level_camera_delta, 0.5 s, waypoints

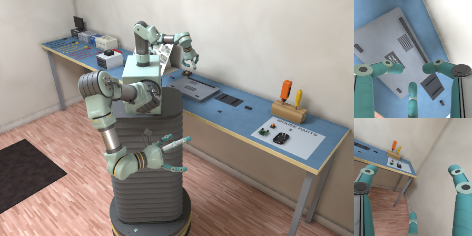R 6 689 873, 86 8 50, 50 4 -87, 142, tips 0 -82 147, 71 41 147, -71 41 147. L 105 778 1901, 26 91 33, 64 -42 65, 40, tips 0 28 133, 24 -14 133, -24 -14 133. Base. Camera 1788, 0 53 85, 100 1 0

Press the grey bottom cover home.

done
